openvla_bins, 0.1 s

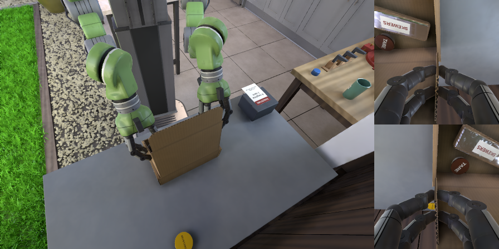R -111 80 503, 20 81 55, 86 -42 30, 0, tips 18 -7 146, 18 6 146, -18 7 146, -18 -7 146. L 95 -5 563, 17 82 54, 92 -33 21, 0, tips 18 7 146, 18 -6 146, -18 -7 146, -18 6 146. Base. Camera 1449, 2 -53 -85

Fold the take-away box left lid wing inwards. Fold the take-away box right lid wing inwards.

127 126 134 118 141 134 0 128 128 128 128 128 128 128 128 128 128 128 128 124 127 133 116 124 115 0 128 128 128 128 128 128 128 128 128 128 128 128 128 128 128
